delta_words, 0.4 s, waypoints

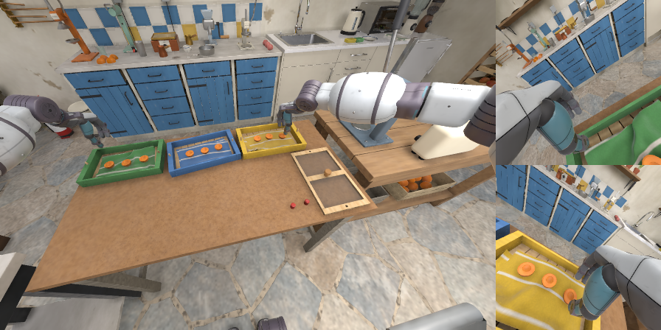R 182 522 689, -1 100 0, -20 0 98, 48, tips 21 24 153, 30 92 155, 6 92 154. L -671 506 581, 1 100 -1, 23 -1 -97, 50, tips 21 -23 153, 30 -93 154, 6 -94 155. Base. Head -12 50. Camera 599, 0 77 64, 100 0 0

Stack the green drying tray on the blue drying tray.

R left 53 up 36 near 21 tipaway 0 open 1t500499500i500500500m500499500 L up 1 open 1t500500500i500500500m500500500 B500500500
